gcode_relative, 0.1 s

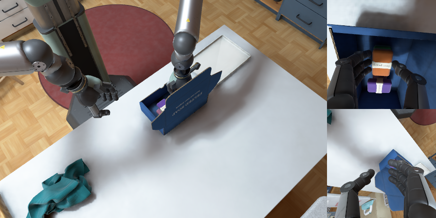R 518 -121 1050, 14 31 -94, -68 72 13, 32, tips 0 -25 145, 23 24 146, 0 24 146, -23 24 147. L 568 165 863, 1 0 -100, 100 -1 1, 48, tips 0 34 145, 23 -32 147, 0 -32 147, -23 -32 147. Base. Camera 1003 -242 1841, -39 28 -88, 64 77 -4

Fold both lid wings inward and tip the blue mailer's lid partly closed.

T1 G91 G1 X0.0 Y0.0 Z0.0 A0.0 B0.0 C0.0 S32.3
T2 G91 G1 X-0.7 Y1.4 Z10.8 A0.0 B0.0 C0.0 S49.0
